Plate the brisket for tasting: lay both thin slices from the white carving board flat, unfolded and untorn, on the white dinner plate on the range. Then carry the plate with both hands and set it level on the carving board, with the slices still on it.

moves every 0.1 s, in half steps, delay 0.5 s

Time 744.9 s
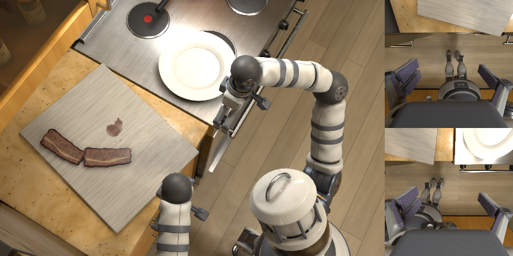C569 R538779373500600500551500586120e598752379 L500790307500600500551500586120e501753242

hold
R490504498500498500500
R476512495500494503492
R451524489500490508500
R425536481500484511495
R408544478500480514500
R401546476501478516494
R401546476500478517500
R401546476500478517495e442522498
R401546476500478517500
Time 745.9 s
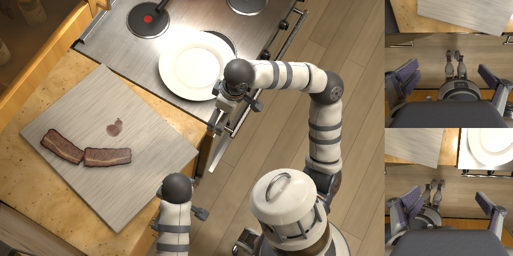C569 R526784370495600500543502590107e593753378 L500790307500600500551500586120e501753242

R401546476500478517495
R401548476500478517500
R401546476500480517495
R400546475500480517500
R400546475498478518495
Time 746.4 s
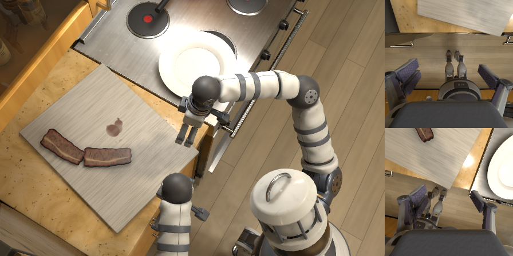C569 R504795365484599498526506596095e577757376 L500790307500600500551500586120e501753242

R401546476500478520500
R403544478501480518500
R417538481501482516497
R438528485500486511500
R466514494
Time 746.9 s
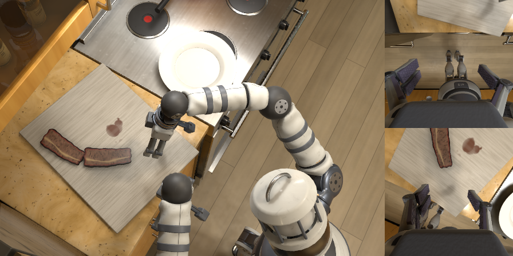C569 R479807359473596493507509599079e560765371 L500790307500600500551500586120e501753242

R484506498501498504500
hold
hold
hold
R497506500499500501500
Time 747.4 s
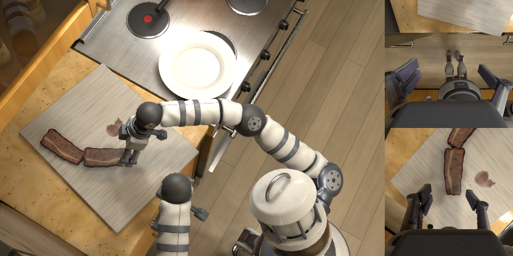C569 R461816355465593489492509599076e548775363 L500790307500600500551500586120e501753242

R491516503
R486530505500500503500
R480540508500500506500e494526514
R480548508
R484550507499500504500
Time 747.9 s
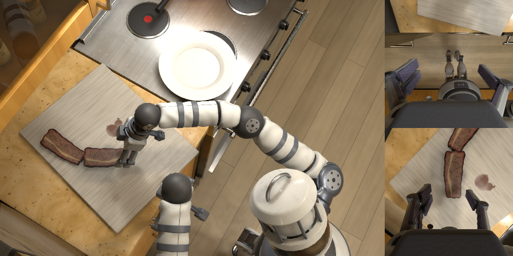C569 R460817354463592489492509599076e547775363 L500790307500600500551500586120e501753242

R491540503
R497530500
R500520500
R500514500
hold
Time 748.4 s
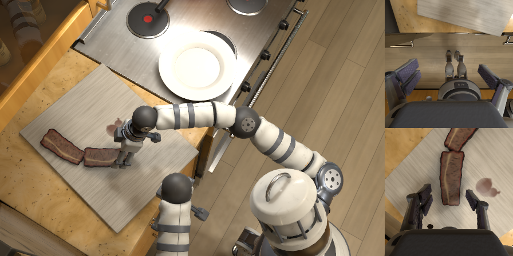C569 R456827356461591488491509599076e546781365 L500790307500600500551500586120e501753242

hold
R500500500499500501466
hold
R500500500500500500500
hold
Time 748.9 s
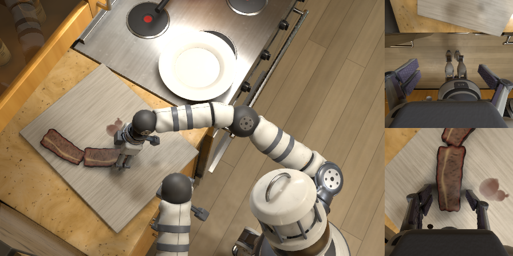C569 R455832356460591488492509599076e546783367 L500790307500600500551500586120e501753242

hold
hold
hold
R507500502
R516500502
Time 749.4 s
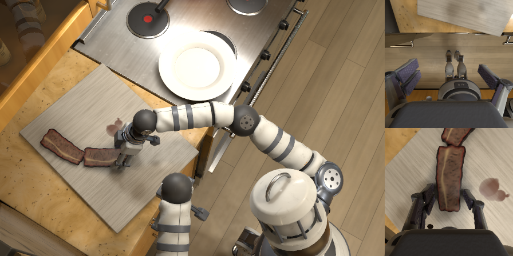C569 R455832356460591488492509599043e546783367 L500790307500600500551500586120e501753242

R528500503
R540500503
R549500505
R552500502
R552500502
R549500502e542486532
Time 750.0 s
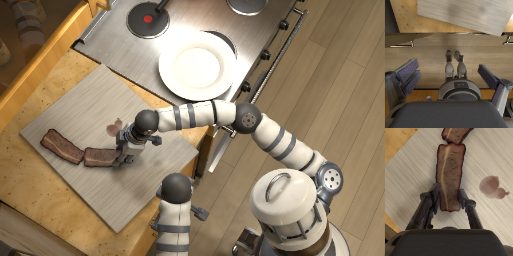C569 R458832356460591488492509599042e549781370 L500790307500600500551500586120e501753242

R548500503e539494532
R545500503e536492526
R537498503
R524500502500500497534
R511500500
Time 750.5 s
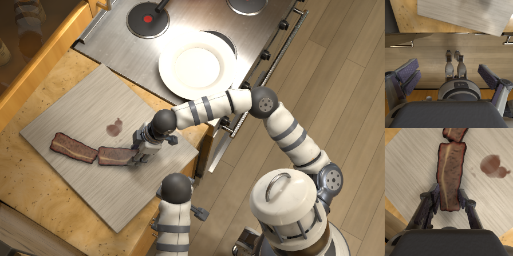C569 R472832357459590488492509599042e560775379 L500790307500600500551500586120e501753242

hold
hold
hold
hold
hold
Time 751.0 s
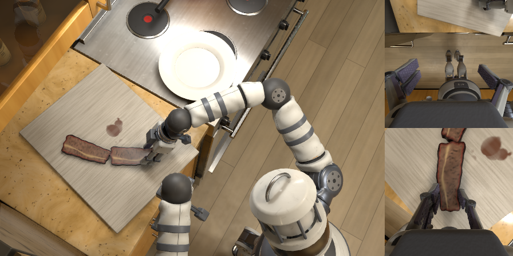C569 R479831358460591488492509599042e567773383 L500790307500600500551500586120e501753242

R499500501503500492500
R497500500506500483500
R496502499507500473500
R496502499510500468500
R494502500512500463500
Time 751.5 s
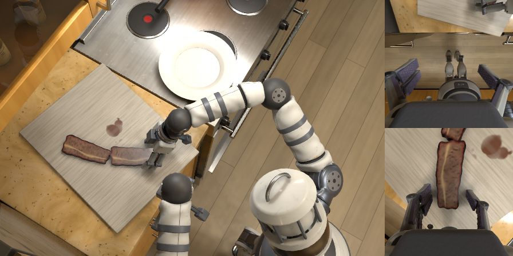C569 R479831358460591488492509599076e567773383 L500790307500600500551500586120e501753242

R496502499512500463500
R497502497510500470500
R497500497509500477500
R499500499504500487500
hold
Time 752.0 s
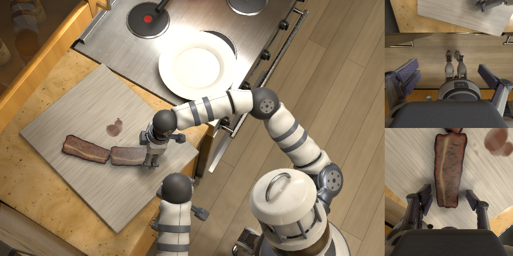C569 R478832358486599496493503600076e555774373 L500790307500600500551500586120e501753242

hold
hold
R500506497
R500512494
R500510494500500500460
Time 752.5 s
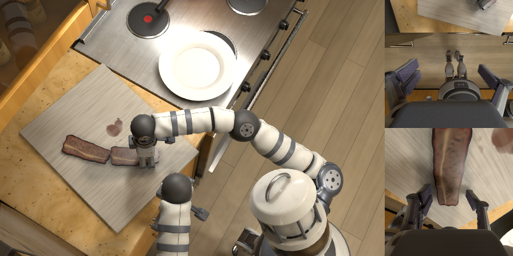C569 R478832357500600500493500600076e545779361 L500790307500600500551500586120e501753242

R499504499500500500460
R500500500500500500460
R500500500500500500460
R500502500500500500460
hold
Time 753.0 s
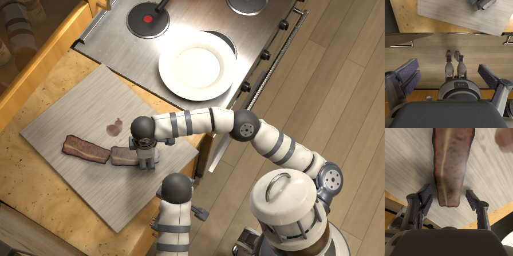C569 R478833356500600500493500600076e545779362 L500790307500600500551500586120e501753242

hold
hold
hold
hold
R501496501
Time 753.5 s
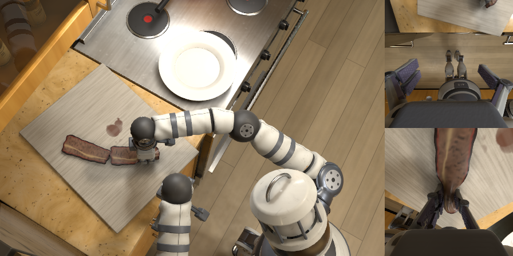C569 R478833356500600500493500600019e545779361 L500790307500600500551500586120e501753242

R503486500
R509466497
R513452496
R514446495
R510446496
R504438499500504508500
R499434504501508518500e527466513
R490430510504510527500
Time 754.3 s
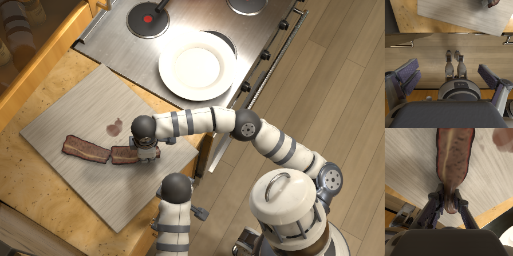C569 R479827356500600500493500600019e546776361 L500790307500600500551500586120e501753242

R481432515504510530500
R473434518504510533500
R469434522504512533500
R466434522504512533500
R466436522502510531500
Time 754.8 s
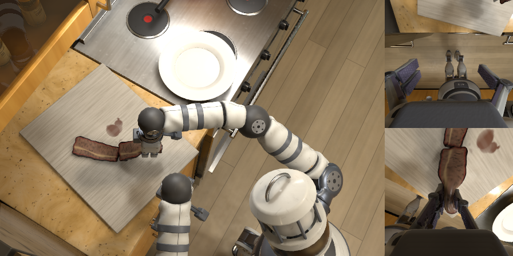C569 R480811356488599502498498600019e552768362 L500790307500600500551500586120e501753242

R464438524502510531500
R469442522504510530500
R476452515503508523500
R484466510501506516500
R491484506
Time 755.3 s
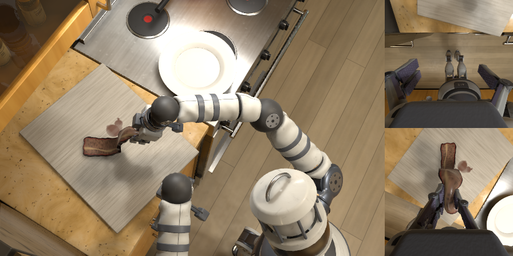C569 R472794362462592507508496600019e558761362 L500790307500600500551500586120e501753242

R497494503501500504500
hold
hold
hold
hold
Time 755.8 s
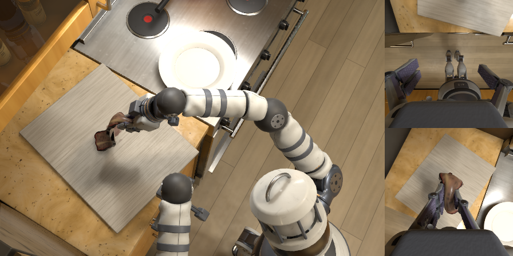C569 R466784365448585511515496599019e560759362 L500790307500600500551500586120e501753242

hold
R504494510500506503500e504502510
R508486526497512506500
R515472547493520510500
R520460564493526513500
R523456572493530515500
R523456572493530515500
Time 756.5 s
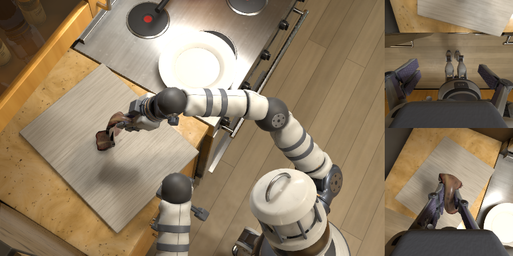C569 R466784365447584511515496599019e560759363 L500790307500600500551500586120e501753242

R525456577491530517500
R526458575493530515500
R526468575494528514500
R526474575497526511500
R526482575498522510500
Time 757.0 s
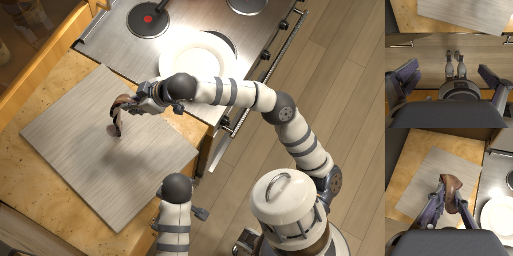C569 R471776380442579518535504594019e567757367 L500790307500600500551500586120e501753242

R527486577501518507500
R527488574501516507500e512510521
R527490574503516506500e510512521
R526492575504516507500
R526492575504516507500
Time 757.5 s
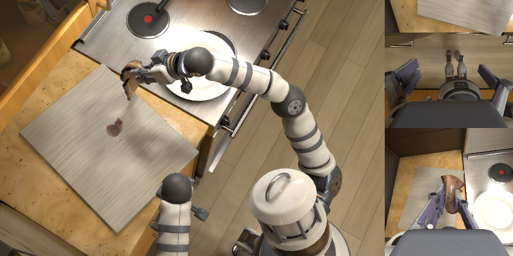C569 R477767399438574528556515582019e572756371 L500790307500600500551500586120e501753242

R526496575503516506500
R529498575501516507500
R530500574503516509500
R533502574503518509500
R537506570503520509500
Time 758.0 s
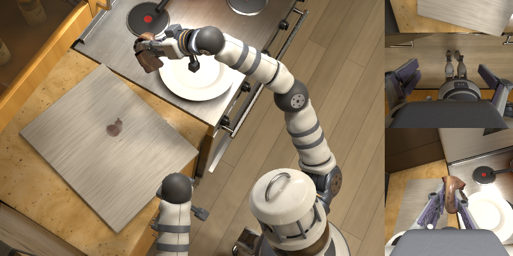C569 R485765420439569539567518572019e575758376 L500790307500600500551500586120e501753242

R539512563503520509500
R541524542500516500500
R538532516493510490500
R530536490489502483500
R526536475486496480500
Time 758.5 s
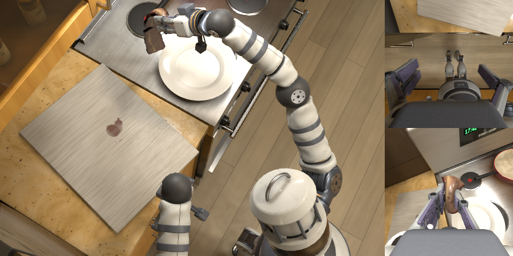C569 R492765438441565548575521563019e577761380 L500790307500600500551500586120e501753242

R522536468486494480500
R522536465486494480500
R520536463486494480500e500504506
R520536463486494480500
R520536466485494479500
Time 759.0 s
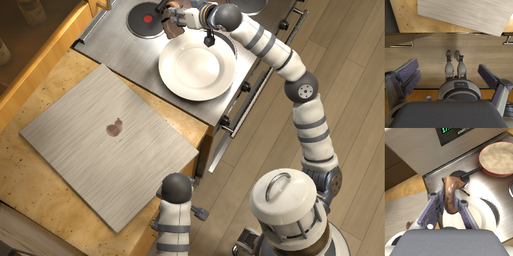C569 R502773443450572548581519556019e583761383 L500790307500600500551500586120e501753242

R523534469485492479500
R524536468485486479500
R527538471486482477500
R529536472485480476500
R530536474485480476500
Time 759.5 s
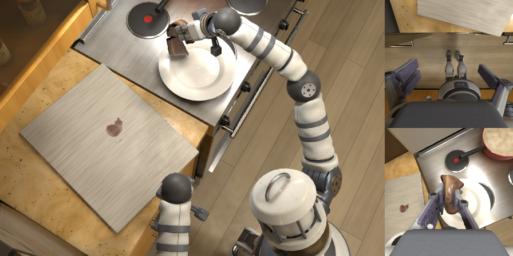C569 R507783434462585537581512558019e584762384 L500790307500600500551500586120e501753242

R530534473486478477500
R531536475486478477500
R531536478485478476500
R531536481485478476500
R531536483488478479500
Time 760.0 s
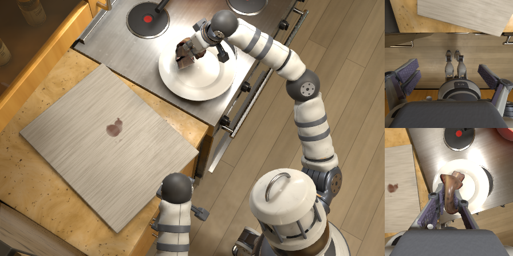C569 R514792427475595520573504569019e583763385 L500790307500600500551500586120e501753242

R531538486490478481500
R528536489493480487500
R524534493497480494500e529514522
R523534497499480499500
R523534500499480499500
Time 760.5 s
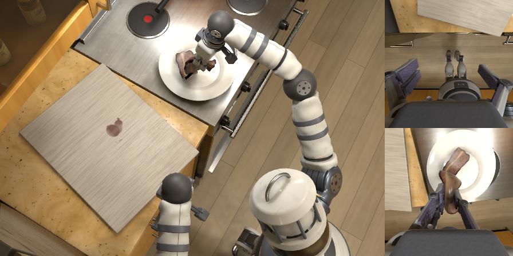C569 R522801421492600505558500582019e583766387 L500790307500600500551500586120e501753242

R523536500499480499500
R521534502499480499500
R521534502499480499500
R523536503499480499500
R521536502499480499500
